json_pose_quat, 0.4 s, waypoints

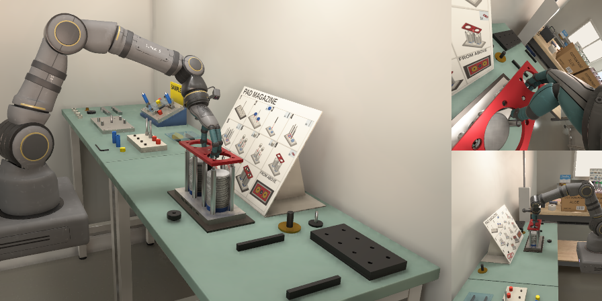R 483 -97 1008, 0 0 -100, 0 -100 0, 49, tips 13 8 105, 20 69 105, 6 69 105. Base. Camera 8 -1090 1340, 44 85 -29, 89 -46 3
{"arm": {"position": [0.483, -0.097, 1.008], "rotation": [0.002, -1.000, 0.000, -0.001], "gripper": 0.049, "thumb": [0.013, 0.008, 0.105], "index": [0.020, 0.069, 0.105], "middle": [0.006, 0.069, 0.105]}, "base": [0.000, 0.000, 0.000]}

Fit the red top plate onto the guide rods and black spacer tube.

{"arm": {"position": [0.483, -0.096, 0.993], "gripper": 0.034, "thumb": [0.014, 0.025, 0.103], "index": [0.019, 0.060, 0.104], "middle": [0.005, 0.061, 0.103]}}
